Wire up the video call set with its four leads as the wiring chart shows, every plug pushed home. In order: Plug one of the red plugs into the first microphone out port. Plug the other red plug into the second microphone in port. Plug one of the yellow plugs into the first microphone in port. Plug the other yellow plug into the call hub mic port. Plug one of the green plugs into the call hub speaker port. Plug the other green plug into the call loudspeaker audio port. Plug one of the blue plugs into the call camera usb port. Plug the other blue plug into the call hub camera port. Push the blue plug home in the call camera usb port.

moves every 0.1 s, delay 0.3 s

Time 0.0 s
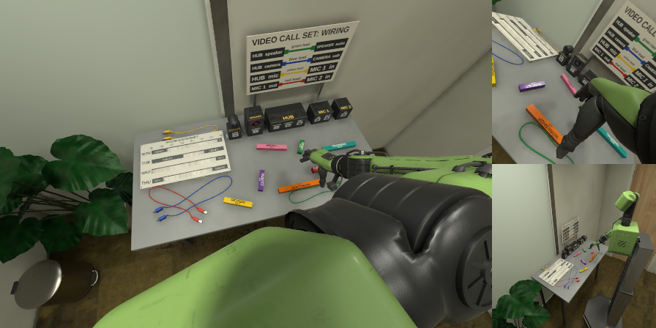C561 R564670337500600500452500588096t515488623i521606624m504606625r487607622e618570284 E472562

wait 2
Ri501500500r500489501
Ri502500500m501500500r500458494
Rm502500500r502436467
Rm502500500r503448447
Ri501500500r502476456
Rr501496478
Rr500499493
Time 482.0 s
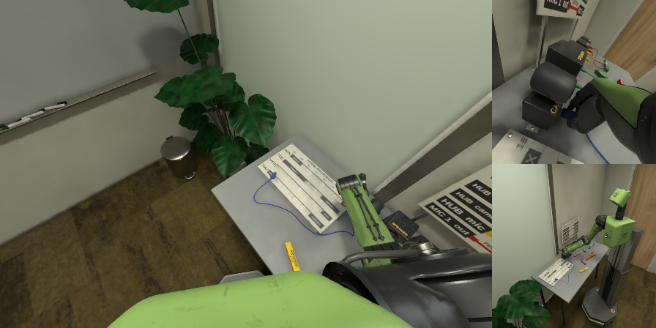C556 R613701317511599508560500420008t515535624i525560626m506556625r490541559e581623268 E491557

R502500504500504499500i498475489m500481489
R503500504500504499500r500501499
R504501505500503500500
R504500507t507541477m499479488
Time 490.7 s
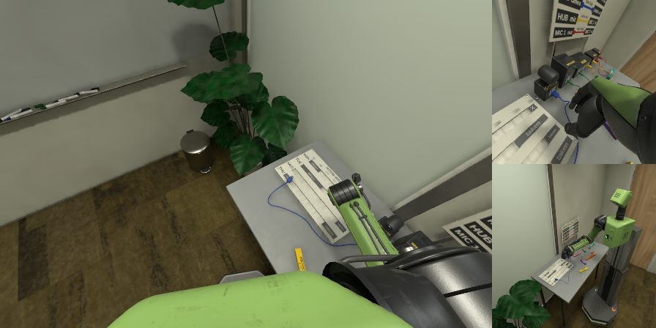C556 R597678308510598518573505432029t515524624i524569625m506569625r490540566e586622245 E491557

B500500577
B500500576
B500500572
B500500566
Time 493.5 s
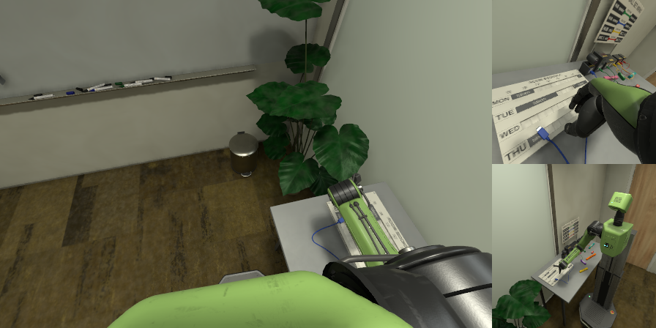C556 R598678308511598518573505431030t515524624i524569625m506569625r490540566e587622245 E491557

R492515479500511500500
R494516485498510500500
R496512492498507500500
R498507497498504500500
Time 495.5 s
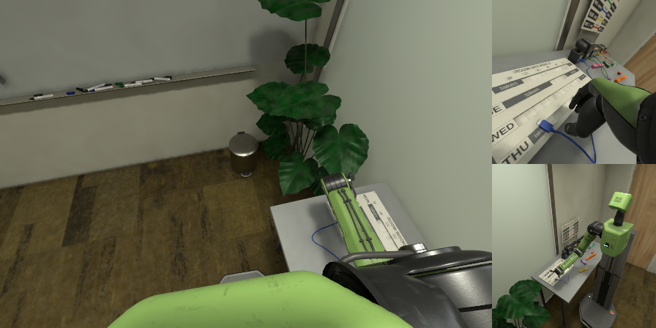C557 R595693315509600503553498415030t515524624i524569625m506569625r490540566e575626264 E491557

hold
hold
hold
hold
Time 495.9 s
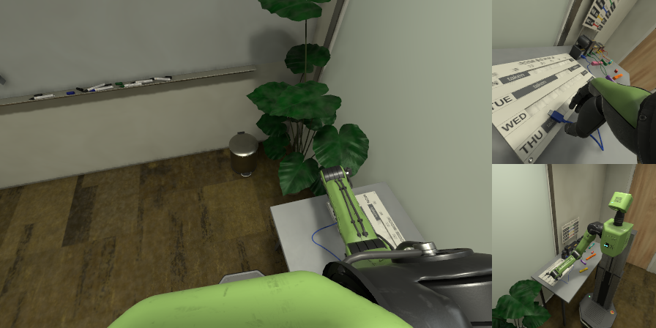C556 R595696318507600502551498414030t515524624i524569625m506569625r490540566e573625271 E491557

hold
hold
hold
hold
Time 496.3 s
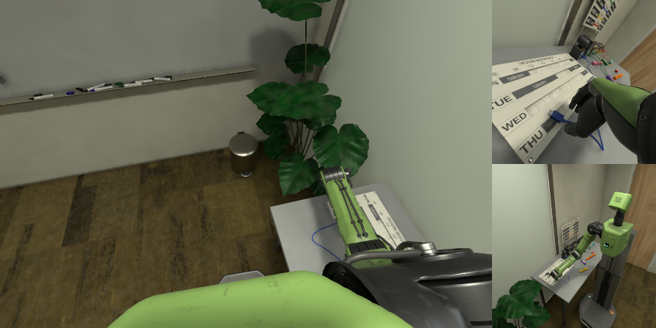C556 R595696318507600502551498414030t515524624i524569625m506569625r490540566e573625270 E491557

R509506505500501500500
R517512509501502499500
R513514508501502500500
R505515503
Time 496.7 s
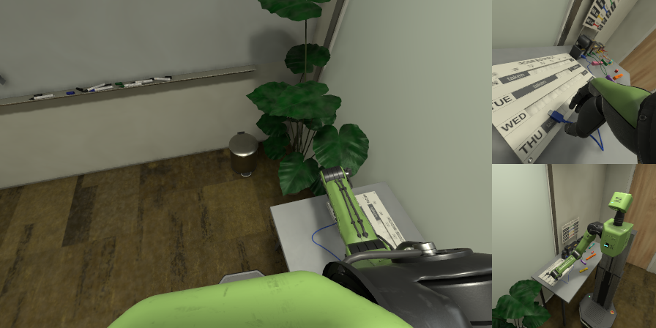C556 R595696318507600502551498414030t515524624i524569625m506569625r490540566e573625270 E491557

R500513500500501501500
R499509499
R499504500
R499502500500500500500
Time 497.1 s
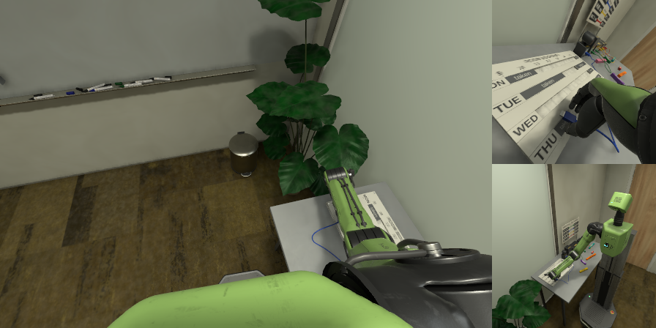C556 R600703320507600502549498413030t515524624i524569625m506569625r490540566e572623277 E491557

hold
hold
Rt500503500i500497500m500496500
Rt500504500m500495500
Ri500497500
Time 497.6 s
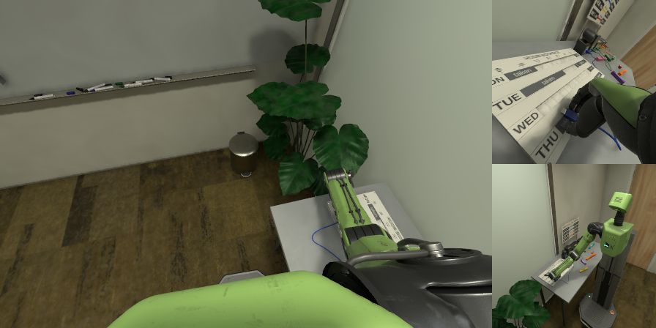C556 R599704321506600503549499413028t515526624i524569625m506569625r490540566e572623278 E491557

Ri500497500m500495500
Rt500504500i500497500m500494499
Ri500497500
Rt500504500i500497500m499494499
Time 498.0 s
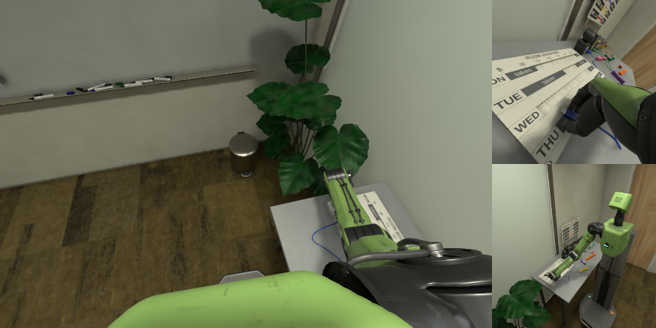C556 R599704321506600503549500413022t515528624i524565625m507565626r490540566e572623278 E491557

Rt500505500i500497501m499499500
R501502497t500506500i500496501
Rt500506499i500495500
R500502497499500500500t500507499i500493499
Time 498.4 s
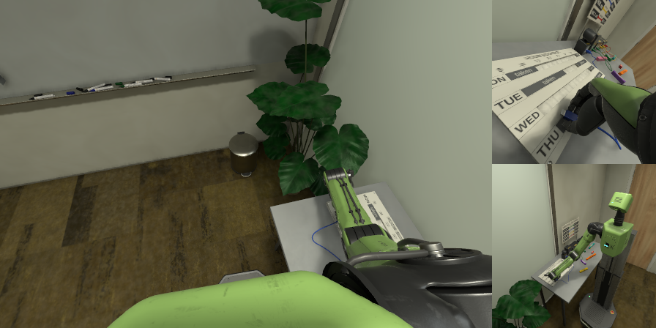C556 R600704321506600503549500413018t515529625i524562625m507563626r490540566e572623278 E491557

Rt501504499i500498499m500497499
Rt501511497i499495498m500493497r500500499
Rt502519494i498492497m500490496r500500497
Rt503524492i498489496m499488495
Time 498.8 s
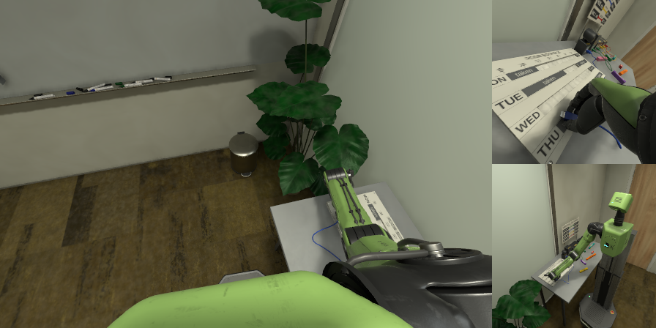C556 R600704321506600503549500413015t514531625i524558626m506563626r490540566e572623278 E491557

Rr500500497
Rt503521492r500500497
Ri497488496
Rr500500497
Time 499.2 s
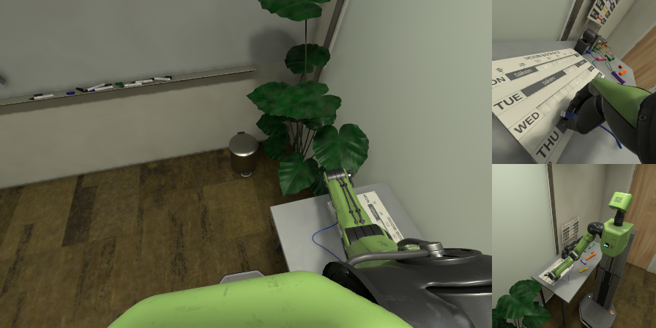C556 R600704321506600503549500413012t514533624i525558626m506562626r490540563e572623278 E491557

R500501497
R500497498r500501497
R499492498499500499500
R499485499t503518494i498490496m500491496r500501498
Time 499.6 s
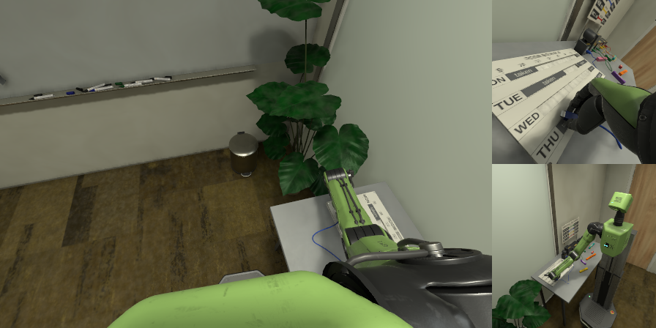C556 R600704321506600503549499413012t514533624i524558626m506561625r490540559e572623278 E491557

R500481499499499498500t502515496i498491497m500493497r500501498
R500484500
R500490500r500501499
R500495501t502516495r500502500
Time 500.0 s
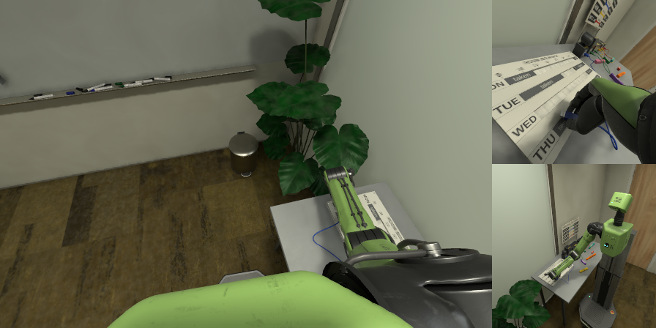C556 R599698320508600502549498413012t515533624i524558626m507561625r490541557e574623275 E491557

hold
hold
hold
R498487496499498499500
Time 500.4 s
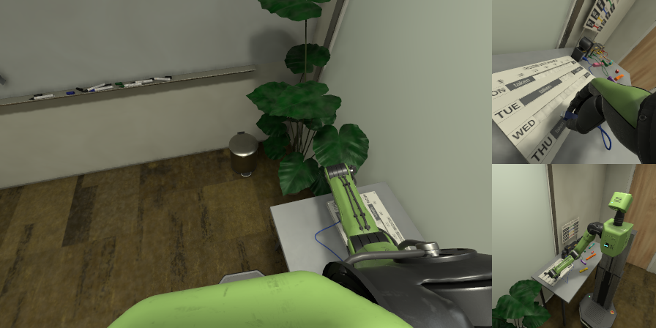C556 R599696320509600501550497413012t515532625i524558626m506561625r490544556e574623274 E491557

R498475493500494499500
R498474492504490499500t502517494i498490496
R499478491507487499500t502519494i498489496m499492497
R500477491507485499500t502521493m499491496
R500475492507485499500t502522492i498488495
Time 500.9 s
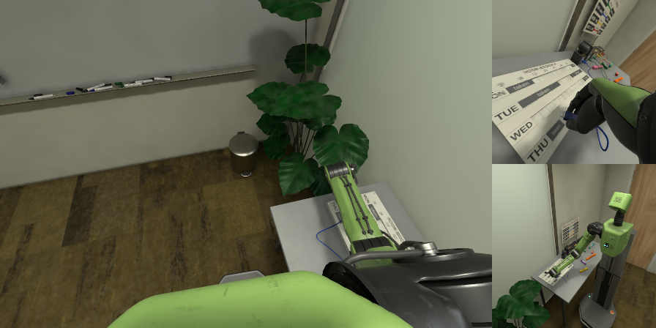C556 R599689319510599503555497416012t515532625i524558626m506561625r490544556e578624266 E491557

R500474493506484499500
R500473493504483498500m500490496
R500472493503483498500
R501472494502483497500
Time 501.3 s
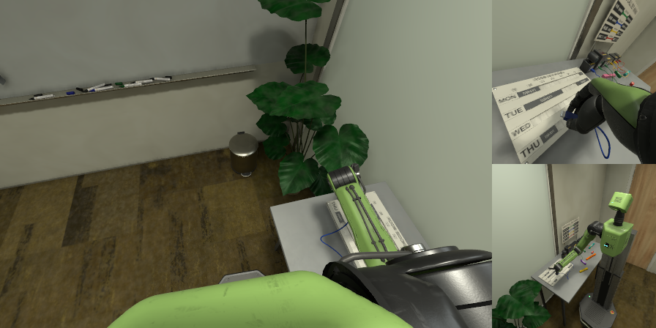C556 R599678316509598516572504431012t514533624i524558626m506561625r490544556e586623252 E491557

R502472495501483497500
R502472495500484496500t503518493i498490496m499492496
R503475496500484496500t502515495i498491497m500493497
R504478497501483495500
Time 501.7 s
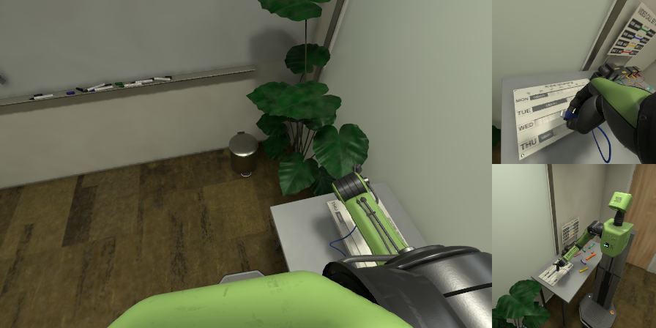C556 R599666313508597522588504452012t514533624i524558625m506561625r490544556e595617244 E491557

R504479497500483495500m500494497
R505478497499484494500
R505477498498485493500
R506475498497485492500
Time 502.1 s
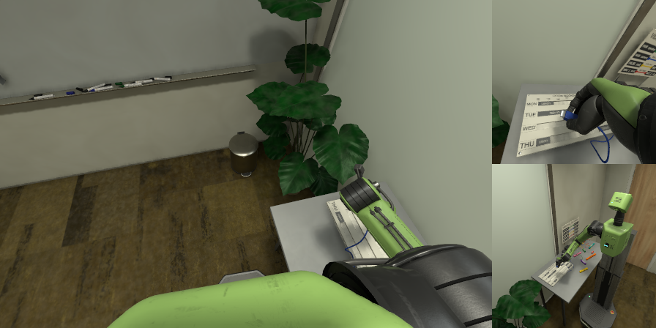C556 R601655312508596525597498476012t514532624i523558626m507561625r490544556e605608239 E491557

R507472499496487490500
R508471499496489489500
R507477499497493491500
R504486499498497495500
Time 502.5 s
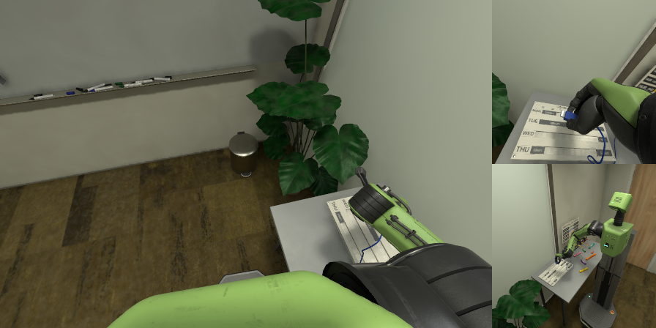C556 R603645311514596524599486499012t514533624i523558626m506561625r490544556e615595240 E491557

R502494500
R501498500500500499500
hold
hold
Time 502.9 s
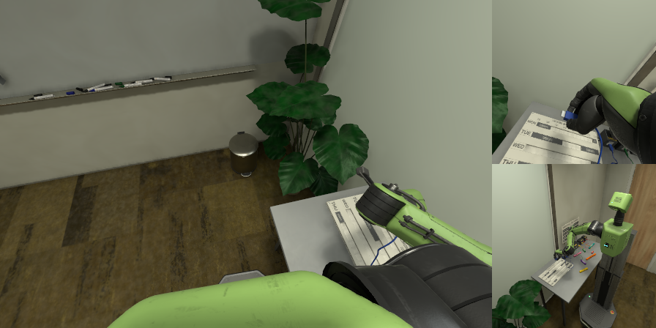C556 R606636310522595522597476508012t514533624i523558626m506561625r490544556e620588243 E491557

hold
B500500497
B500500489
B500500478
B500500468
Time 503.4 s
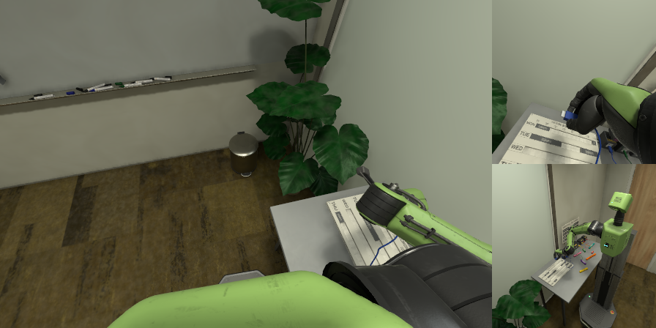C556 R606636310522595522597475508012t514532624i523558626m506561625r490544556e620588243 E491557

B500500458
R500500499 B500500450
B500500442
B500500436
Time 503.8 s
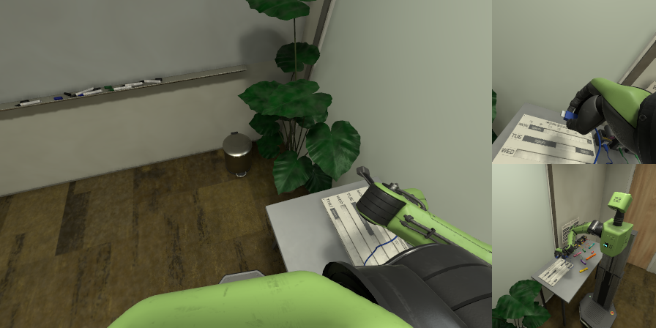C556 R606636310522595522597475508012t514532624i523558626m506561625r490544556e620588241 E491557

R500499499 B499500430
B499500425
B499500422
R500500499 B499500420
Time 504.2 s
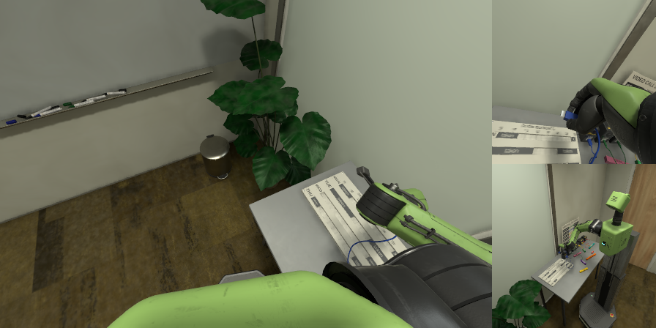C556 R606636310522595522597475508012t514533624i523558626m506561625r490544556e621588239 E491557

B499500421
B500500420
B500500422
B499500427
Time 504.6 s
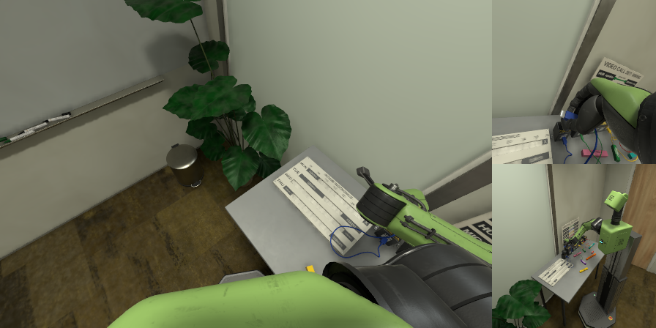C556 R606636310522595522597475508012t514533624i523558626m506561625r490544556e620588239 E491557

B499500432
B499500437
B499499445
R499499501 B499499453
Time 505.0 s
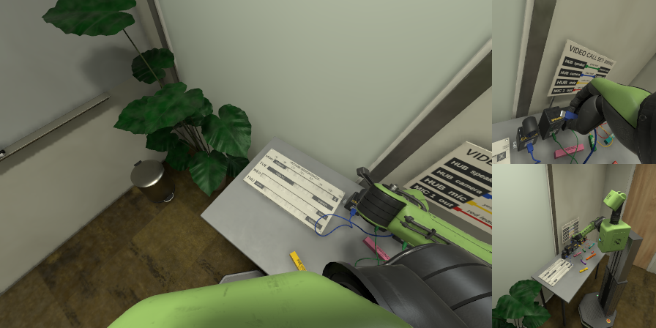C556 R606636310522595522597475508012t514533624i523558626m506561625r490544556e620588240 E491557

B499499462
B499499471
B500499481
R499500501
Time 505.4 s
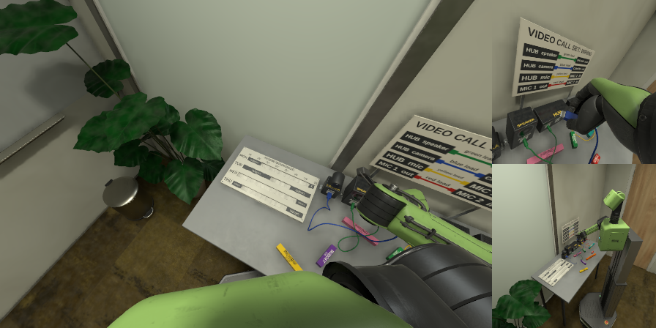C556 R606636310522595522597475508012t514533624i523558626m506561625r490544556e620588242 E491557

hold
hold
hold
hold
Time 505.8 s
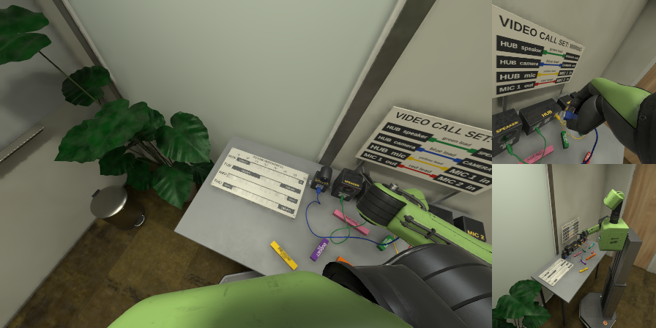C556 R606636310522595522597475508012t514533624i523558626m506561625r490544556e620588243 E491557

hold
B500500500
hold
hold
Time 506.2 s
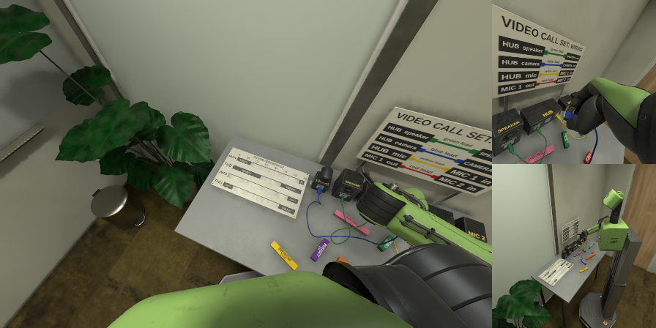C556 R606636310522595522597475508012t514533624i523558626m506561625r490544556e620588243 E491557

R508503489494498496500
R516507478489497492500
R521512471486498492500
R523516470486502493500
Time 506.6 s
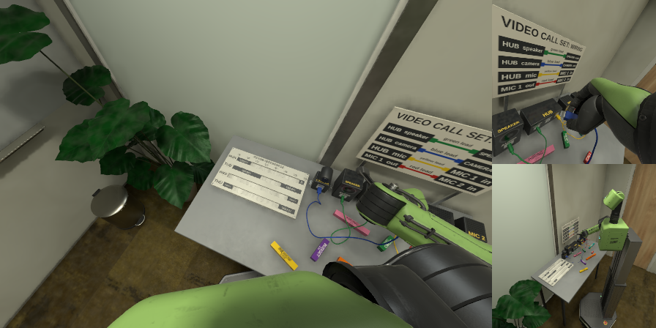C556 R607636310523595521596475509012t514532624i523558626m506561625r490544556e621587242 E491557

R523521473490508495500
R521525479495513498500m499494498
R516526487499516500500
R511525494502516501500
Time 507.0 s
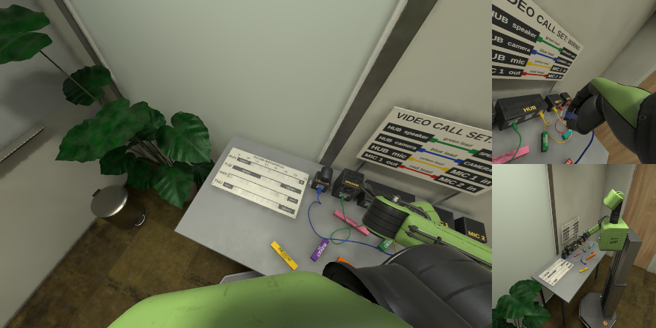C556 R616642297534594503593466514012t514533624i523558626m506561625r490544556e622582239 E491557

R507526498503516502500
R505528499503517503500t502516495i499490496
R506534499503516504500
R507541499502515504500t502518494i498489496m500493497
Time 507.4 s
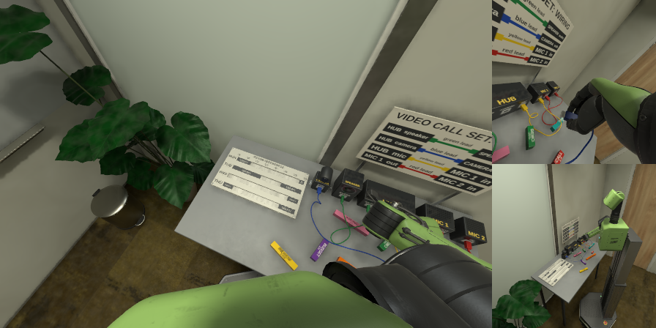C556 R623654292533594494594467493012t514533624i523558626m506561625r490544556e616594235 E491557

R508546501502514505500t502521493m500492497
R509547504503513505500t502522492i497488495m500491496
R511546510504512504500
R511543517506510504500
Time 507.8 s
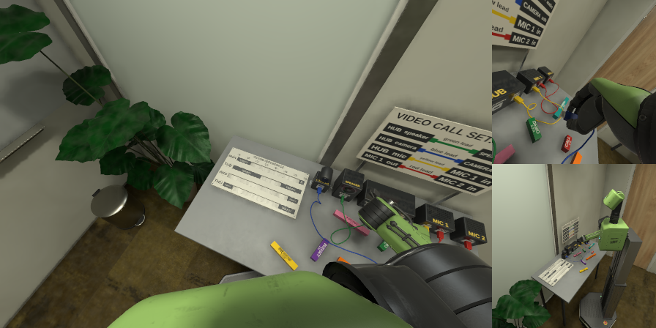C556 R626670291525596490591473469012t514533624i524558625m506561625r490544556e606607237 E491557

R511540523510506505500
R511535526513502505500
R508523520510500503500
R504511512506499502500
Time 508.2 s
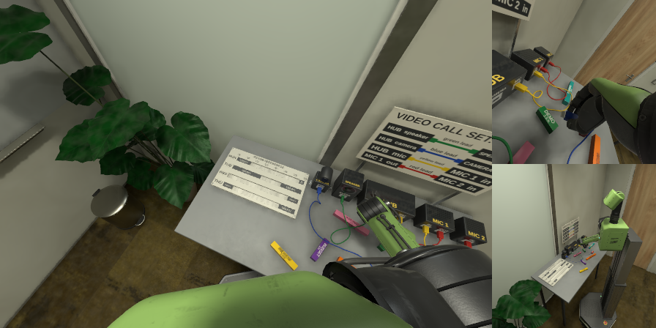C556 R630690297517598494586482452012t514533624i523558625m506561625r490544556e597616246 E491557

R501503505
R501500501501500500500t503515496i499491497m500494498
hold
R500499500501500500500
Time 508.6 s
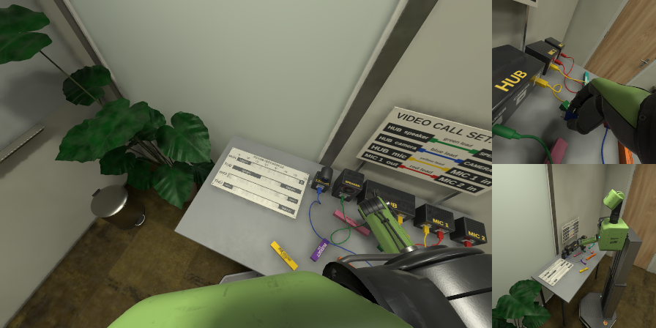C556 R632699305512599505587492450012t514533624i523558625m506561625r490544556e594617251 E491557

hold
hold
hold
hold
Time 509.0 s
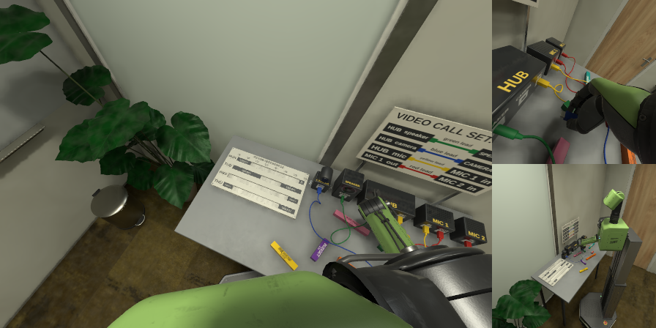C556 R633699305512599507587493450012t514533625i524558625m507562626r490544556e594617250 E491557

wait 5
R511502519500502501500t503518494i498490496m499492497
R520503536501504502500t504523491i497487495m499490495
R519503538501503503500t504526490i497486495m499489495
R514502528501501503500t504529488i497484494m499487494
R508500517501500502500t505531486i496482493m499486494
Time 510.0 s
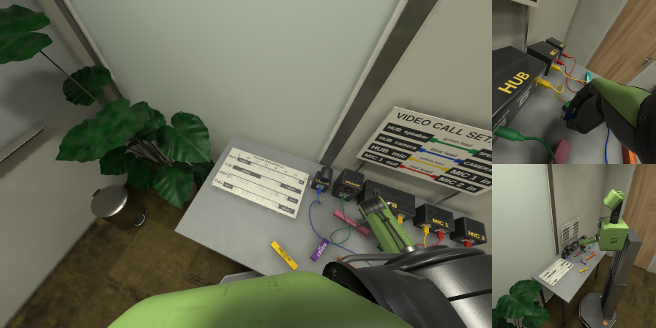C556 R636699311511599507586494449012t514533625i524558625m506561626r490544556e593617261 E491557

R505498509501499501500t505533485i496482492m499485493
R502499504t504530487i496483493m499487494
Rt503523491i498486494m500491496r500500499
R500500501
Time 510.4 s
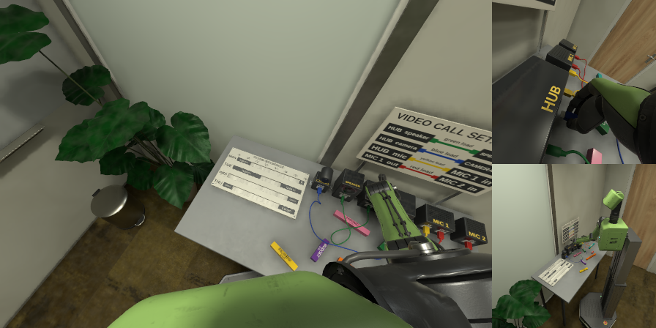C557 R641701321507599508585498447011t515533624i524558626m506561625r490544556e591616271 E491557

hold
Rm499490496
hold
hold
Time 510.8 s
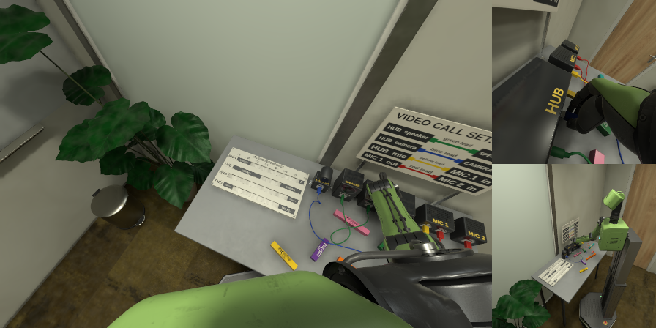C556 R641700322507599508585498448011t515533624i524558625m506561625r490544555e591615272 E491557

R500500501
R501500503500500500500
R501499503
R501499503
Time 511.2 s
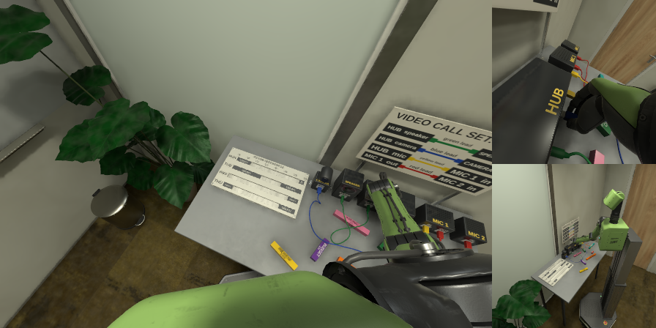C556 R641700322507599508585498448012t515533624i524558625m506561625r490544555e591615272 E491557

R501500502500500500500
R501501502
R501500501500500500500
R501498501
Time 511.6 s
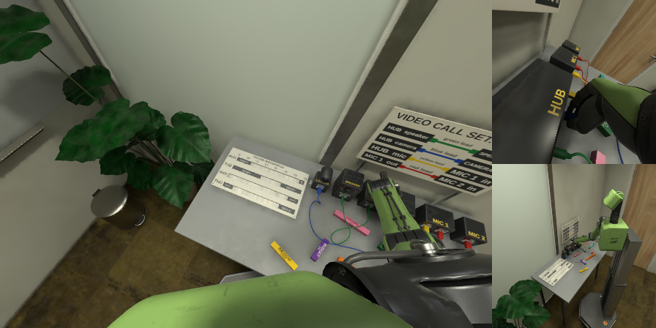C556 R642700323506599508585499448012t515533624i524558625m506561626r490544555e591615274 E491557

R500498502
R499499502500501500500t505527489i497485494m500488495
R499500502t505530487i496483493m500487494
R499500502501501500500t506533485i496481492m499485493
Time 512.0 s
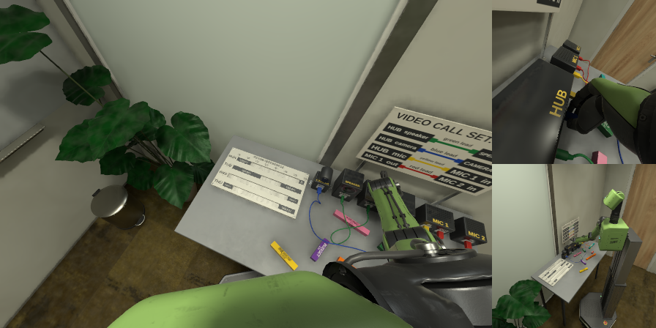C556 R642700323506599508585499448012t514533624i524558625m506561625r490544555e591615275 E491557

R500500502m499485493
R500499502t506532485
hold
hold
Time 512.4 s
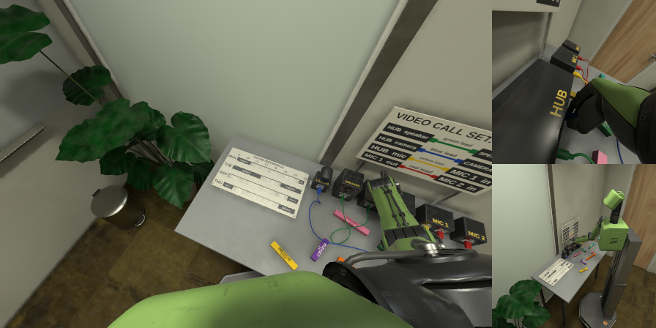C556 R642700324506599509584499446011t514534624i524558626m506561625r490544555e590615275 E491557

R500499503500501500500t506537482i494479490m499483492
R499499504t507540478i494477488m499481490
R499500505501502500500t508541478m498480490
R499500507501503501500t508541477i490479489
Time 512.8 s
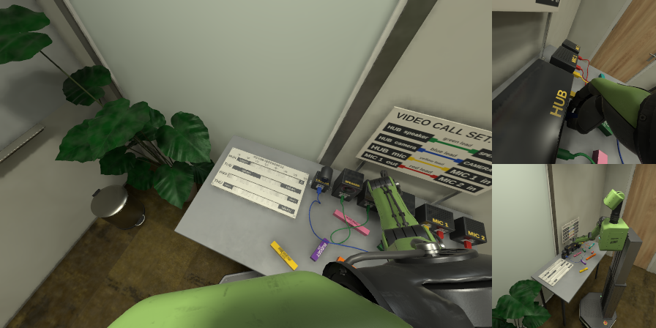C556 R642700324506599508584499446011t514534624i525558626m506561625r490544555e590614276 E491557

R499499507501503501500i494477489
R499500506501503501500
R500500506
Ri497475487m506483491
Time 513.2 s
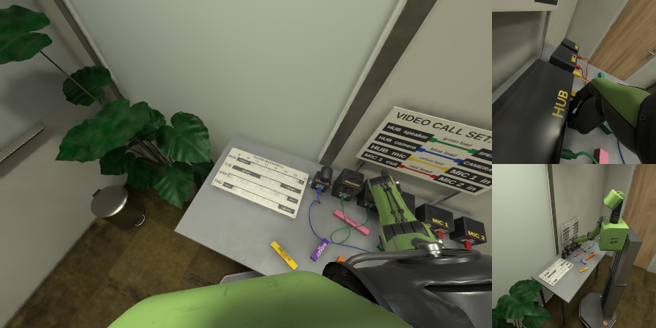C556 R642700325505600508582500443010t512533624i524558625m500560625r490544555e589614280 E491557

R501500504501500500500
hold
hold
hold
